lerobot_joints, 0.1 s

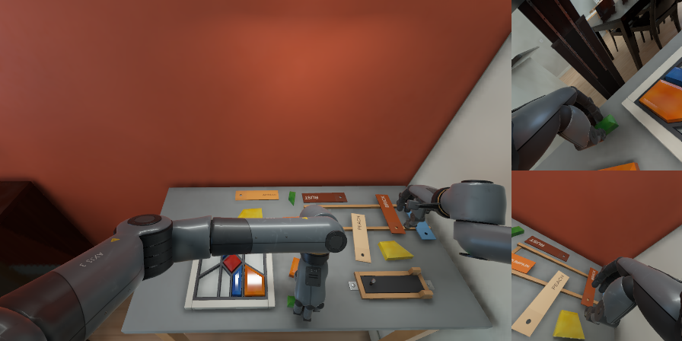R joints 85 99 -124 122 27 -33 92, 521 -379 154, 0 0 -100, 98 -18 0, 37, tips 17 20 123, 26 73 124, 6 73 124, -13 40 67. L joints 55 10 -76 84 91 -92 -102, 335 -98 30, 1 -1 -100, 100 -6 1, 13, tips 17 -33 123, 25 -63 124, 6 -63 125, -13 -40 64. Torso joints 724. Base. Camera 132 4 683, 71 4 -70, 5 -100 0
{"right_j1.pos": 84.7, "right_j2.pos": 99.3, "right_j3.pos": -123.5, "right_j4.pos": 122.0, "right_j5.pos": 26.6, "right_j6.pos": -32.6, "right_j7.pos": 92.0, "right_grip.pos": 38, "right_thumb_x.pos": 16.5, "right_thumb_y.pos": 19.9, "right_thumb_z.pos": 123.4, "right_index_x.pos": 25.9, "right_index_y.pos": 72.8, "right_index_z.pos": 124.2, "right_middle_x.pos": 5.6, "right_middle_y.pos": 73.3, "right_middle_z.pos": 124.4, "right_ring_x.pos": -13.1, "right_ring_y.pos": 40.5, "right_ring_z.pos": 66.8, "left_j1.pos": 54.8, "left_j2.pos": 9.9, "left_j3.pos": -75.8, "left_j4.pos": 84.3, "left_j5.pos": 90.5, "left_j6.pos": -92.0, "left_j7.pos": -101.8, "left_grip.pos": 14, "left_thumb_x.pos": 16.8, "left_thumb_y.pos": -33.4, "left_thumb_z.pos": 123.0, "left_index_x.pos": 25.0, "left_index_y.pos": -63.2, "left_index_z.pos": 124.1, "left_middle_x.pos": 5.6, "left_middle_y.pos": -63.1, "left_middle_z.pos": 124.7, "left_ring_x.pos": -13.2, "left_ring_y.pos": -40.3, "left_ring_z.pos": 64.0, "t1.pos": 724.4, "forward.pos": 0.0, "left.pos": 0.0, "turn_left.pos": 0.0}

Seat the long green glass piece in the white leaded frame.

{"right_j1.pos": 84.7, "right_j2.pos": 99.3, "right_j3.pos": -123.5, "right_j4.pos": 122.1, "right_j5.pos": 26.6, "right_j6.pos": -32.7, "right_j7.pos": 92.0, "right_grip.pos": 38, "right_thumb_x.pos": 16.6, "right_thumb_y.pos": 20.0, "right_thumb_z.pos": 123.4, "right_index_x.pos": 26.0, "right_index_y.pos": 72.9, "right_index_z.pos": 124.2, "right_middle_x.pos": 5.6, "right_middle_y.pos": 73.4, "right_middle_z.pos": 124.4, "right_ring_x.pos": -13.1, "right_ring_y.pos": 40.5, "right_ring_z.pos": 66.9, "left_j1.pos": 55.2, "left_j2.pos": 11.2, "left_j3.pos": -74.6, "left_j4.pos": 86.5, "left_j5.pos": 91.4, "left_j6.pos": -92.8, "left_j7.pos": -100.1, "left_grip.pos": 6, "left_thumb_x.pos": 17.9, "left_thumb_y.pos": -38.7, "left_thumb_z.pos": 121.8, "left_index_x.pos": 25.0, "left_index_y.pos": -60.7, "left_index_z.pos": 123.7, "left_middle_x.pos": 5.6, "left_middle_y.pos": -60.5, "left_middle_z.pos": 123.8, "left_ring_x.pos": -13.2, "left_ring_y.pos": -41.3, "left_ring_z.pos": 62.2, "t1.pos": 724.4, "forward.pos": 0.0, "left.pos": 0.0, "turn_left.pos": 0.0}
